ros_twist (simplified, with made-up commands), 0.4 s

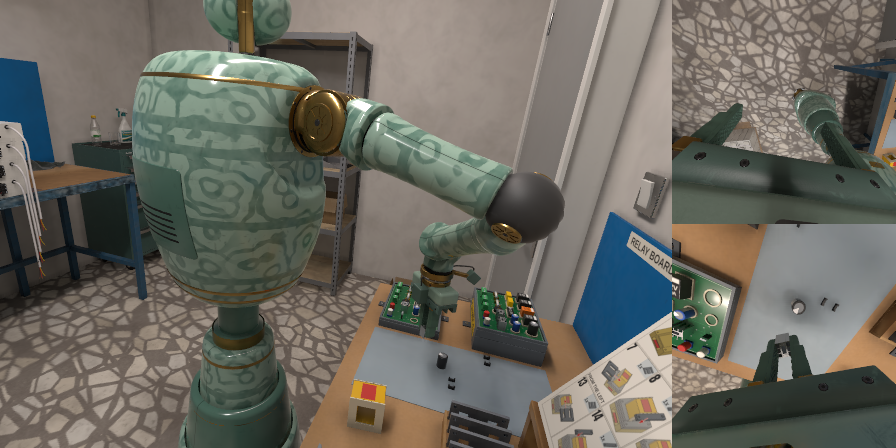R 238 -381 87, 1 0 -100, -53 -85 0, 17. L 365 436 439, 0 -1 -100, 0 -100 1, 110. Base. Camera -448 -634 554, 74 59 -32, 64 -77 7

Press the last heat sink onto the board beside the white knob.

right_twist: {linear: {x: 0.146, y: 0.178, z: -0.003}, angular: {x: -0.01, y: 0.02, z: 1.50}}
right_gripper: {position: 0.000}
left_twist: {linear: {x: 0.000, y: 0.000, z: 0.000}, angular: {x: 0.00, y: 0.00, z: 0.00}}
left_gripper: {position: 0.110}
cmd_vel: {linear: {x: 0.000, y: 0.000}, angular: {z: 0.000}}
